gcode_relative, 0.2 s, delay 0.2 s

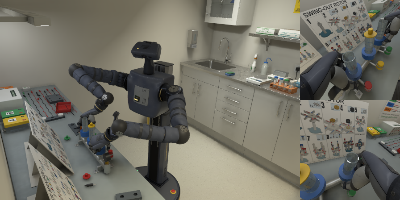R 501 -88 106, 36 21 -91, 50 -87 -1, 44, tips 15 6 124, 15 87 125, 6 44 74, -10 40 64, -22 40 58. L 569 115 105, -30 -28 -91, -69 72 1, 43, tips 15 -7 124, 15 -86 125, 7 -44 74, -10 -40 65, -21 -39 58. Base. Camera 1217 929 793, -73 -57 -38, -63 78 4

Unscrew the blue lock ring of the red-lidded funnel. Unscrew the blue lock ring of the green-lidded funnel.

T1 G91 G1 X-0.6 Y2.1 Z0.1 A-0.3 B0.1 C-12.9 S31.5
T1 M100 (thumb) 0.0 4.9 0.0
T1 M100 (index) 0.5 -5.8 0.0
T1 M100 (little) 0.9 -0.8 1.1
T2 G91 G1 X0.3 Y-1.0 Z-0.1 A-0.1 B0.3 C-12.9 S31.3
T2 M100 (thumb) 0.0 -8.9 0.0
T2 M100 (index) 0.0 3.5 0.0
